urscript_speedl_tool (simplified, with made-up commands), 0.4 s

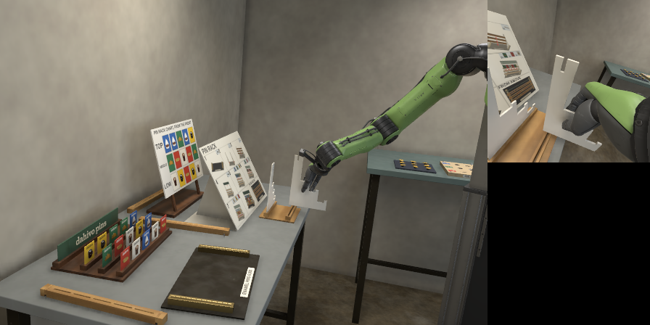R 253 442 1504, -31 93 21, 26 -13 96, 0, tips 15 40 124, 21 55 126, 4 55 125, -12 58 122. Base. Camera 552, 2 23 97, 100 -7 0

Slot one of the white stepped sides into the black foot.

speedl(in_tool([0.000, 0.001, 0.000, 0.00, 0.00, 0.00]), a=5)
rq_move(255)
set_thumb([0.000, 0.000, 0.000])
set_index([0.000, 0.000, 0.000])
set_middle([0.000, 0.000, 0.000])
set_ring([0.000, 0.000, 0.000])
set_base([0.137, 0.001, 0.020])
